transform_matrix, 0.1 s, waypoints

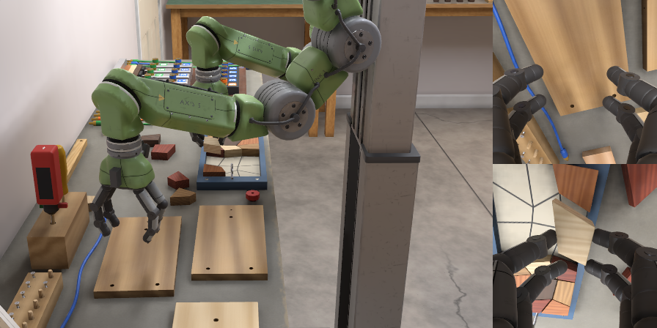R 271 -140 89, -1 0 -100, 98 18 -1, 32, tips 19 -24 147, 18 24 147, -18 18 145, -18 -17 145. L 396 317 90, 0 0 -100, -96 29 0, 65, tips 19 40 146, 18 -41 147, -18 -41 147, -18 41 147. Base. Camera 189 1386 679, -1 -92 -40, -100 1 0
right matrix: -0.180 0.984 -0.007 0.271 0.984 0.180 -0.005 -0.140 -0.004 -0.007 -1.000 0.089; gripper: 0.032; thumb: 0.019 -0.024 0.147; index: 0.018 0.024 0.147; middle: -0.018 0.018 0.145; ring: -0.018 -0.017 0.145
left matrix: -0.290 -0.957 0.003 0.396 -0.957 0.290 0.001 0.317 -0.002 -0.003 -1.000 0.090; gripper: 0.065; thumb: 0.019 0.040 0.146; index: 0.018 -0.041 0.147; middle: -0.018 -0.041 0.147; ring: -0.018 0.041 0.147
base: 0.000 0.000 0.000

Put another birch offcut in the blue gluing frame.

right matrix: -0.188 0.982 -0.004 0.270 0.982 0.188 -0.005 -0.141 -0.004 -0.005 -1.000 0.068; gripper: 0.017; thumb: 0.019 -0.019 0.146; index: 0.017 0.019 0.146; middle: -0.018 0.021 0.146; ring: -0.018 -0.020 0.145
left matrix: -0.298 -0.955 0.002 0.395 -0.955 0.298 0.000 0.318 -0.001 -0.002 -1.000 0.090; middle: -0.018 -0.040 0.147; ring: -0.018 0.040 0.147
